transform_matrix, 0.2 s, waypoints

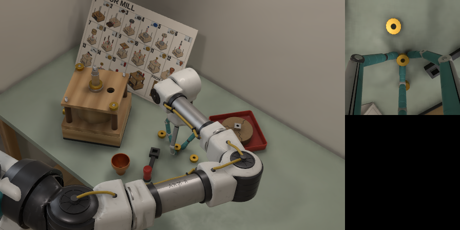R 608 -162 11, 0 0 -100, -63 77 0, 23, tips 0 -17 199, 16 9 199, -17 9 199. Camera -316 -581 1272, 61 29 -74, 50 -86 7
matrix: -0.774 -0.633 -0.001 0.608 -0.633 0.774 0.002 -0.162 -0.001 0.002 -1.000 0.011; gripper: 0.023; thumb: 0.000 -0.017 0.199; index: 0.016 0.009 0.199; middle: -0.017 0.009 0.199

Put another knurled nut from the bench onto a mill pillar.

gripper: 0.008; thumb: 0.000 -0.005 0.195; index: -0.001 0.000 0.192; middle: 0.000 0.000 0.192
